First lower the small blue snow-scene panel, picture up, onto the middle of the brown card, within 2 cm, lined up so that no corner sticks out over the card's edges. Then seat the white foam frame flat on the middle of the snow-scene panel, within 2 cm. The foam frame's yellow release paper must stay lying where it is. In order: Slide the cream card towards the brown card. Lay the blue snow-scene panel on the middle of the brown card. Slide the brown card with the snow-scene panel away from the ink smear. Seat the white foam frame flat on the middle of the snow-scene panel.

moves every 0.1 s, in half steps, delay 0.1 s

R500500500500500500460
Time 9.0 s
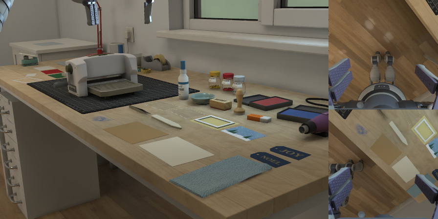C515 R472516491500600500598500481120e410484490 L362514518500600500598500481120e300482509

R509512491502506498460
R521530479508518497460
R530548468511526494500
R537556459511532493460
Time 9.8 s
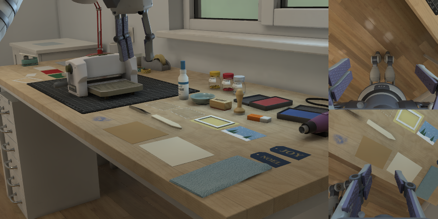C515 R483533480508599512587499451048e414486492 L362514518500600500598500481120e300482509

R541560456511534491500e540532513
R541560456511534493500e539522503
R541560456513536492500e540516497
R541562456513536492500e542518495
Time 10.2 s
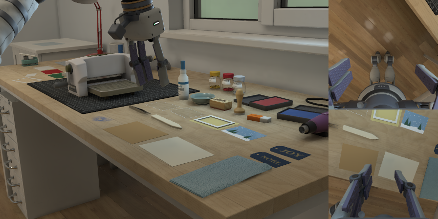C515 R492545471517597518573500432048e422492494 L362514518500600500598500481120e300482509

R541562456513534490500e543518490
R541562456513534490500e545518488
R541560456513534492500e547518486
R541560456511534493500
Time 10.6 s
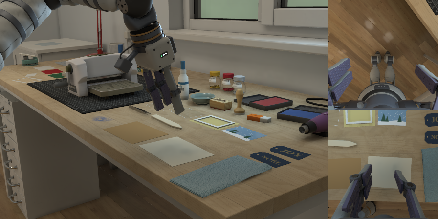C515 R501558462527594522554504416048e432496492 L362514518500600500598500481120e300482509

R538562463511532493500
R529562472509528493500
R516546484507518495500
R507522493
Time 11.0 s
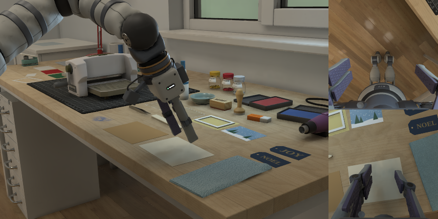C515 R508571455536591522535509407048e441499488 L362514518500600500598500481120e300482509

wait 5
R500500502
hold
hold
R498502502
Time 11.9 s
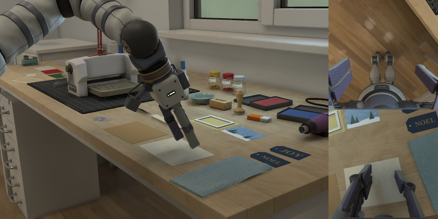C515 R508572455537590523534510406048e442500488 L362514518500600500598500481120e300482509

R494514503500502500500
R491528505500504500500e498516512
R490532503
R494524503
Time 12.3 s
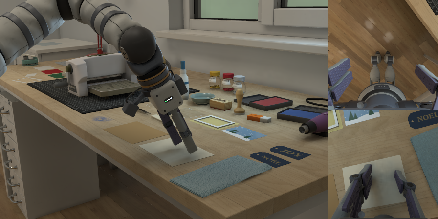C515 R507576455537590522532510406048e442501489 L362514518500600500598500481120e300482509

R496514501500502500500
hold
hold
R495508507
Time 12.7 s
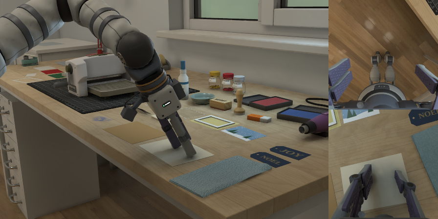C515 R506577455538590522532510406048e442503490 L362514518500600500598500481120e300482509

R488508516
R482508529
R475508538
R473508540
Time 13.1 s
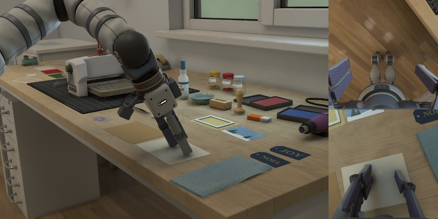C515 R504577459538590521531509405048e439502492 L362514518500600500598500481120e300482509

R471508542
R473508542
R473508542
R473508542e463508523
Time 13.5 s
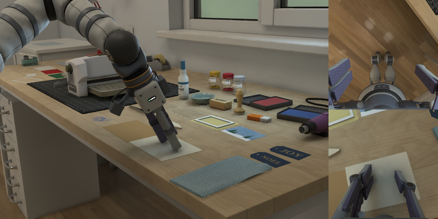C515 R499577466538590521531509405048e431502496 L362514518500600500598500481120e300482509

R473508542
R473508544
R471508544
R471508544
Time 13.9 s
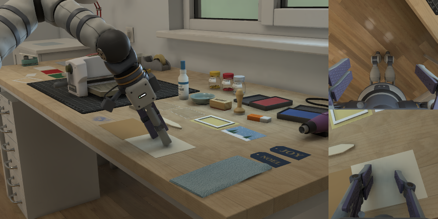C515 R493577474538590521531509405048e422503501 L362514518500600500598500481120e300482509

R473508540
R483508526
hold
hold
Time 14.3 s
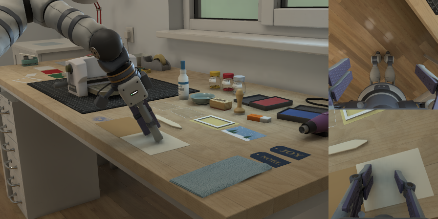C515 R489577480538590521531509405048e414503503 L362514518500600500598500481120e300482509

R499508504
R501504504
R517486506
R541468509
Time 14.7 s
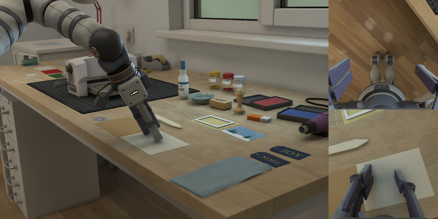C515 R489577481538590521531509405047e414503503 L362514518500600500598500481120e300482509

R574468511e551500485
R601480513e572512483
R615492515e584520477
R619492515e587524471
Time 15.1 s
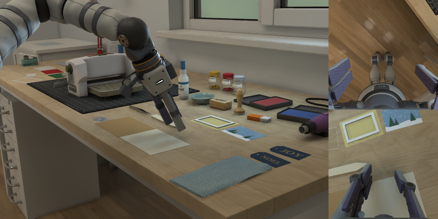C515 R505572483537591521531510406048e423503500 L362514518500600500598500481120e300482509

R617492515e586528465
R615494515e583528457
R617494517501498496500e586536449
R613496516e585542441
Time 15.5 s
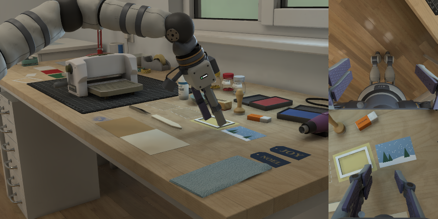C515 R529571487536591521531509405048e442508493 L362514518500600500598500481120e300482509

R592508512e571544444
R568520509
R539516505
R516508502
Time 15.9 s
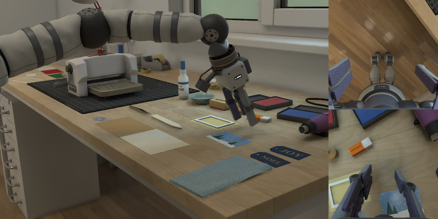C515 R546573489536591521532509406048e457517482 L362514518500600500598500481120e300482509

hold
hold
R480500482
R459500465500502500500
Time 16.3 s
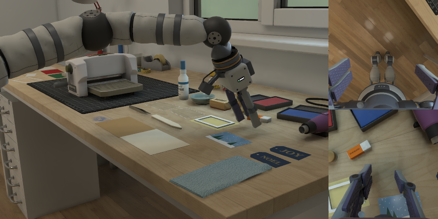C515 R547573489537590522532510406048e458519480 L362514518500600500598500481120e300482509

R446498457
R448500456
R466502472
R486502488
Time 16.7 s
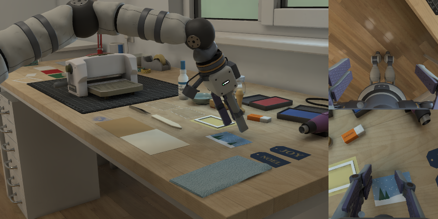C515 R537573480538590522531510406048e452511486 L362514518500600500598500481120e300482509

hold
hold
hold
R500500500500502500500
R500504500e501508504
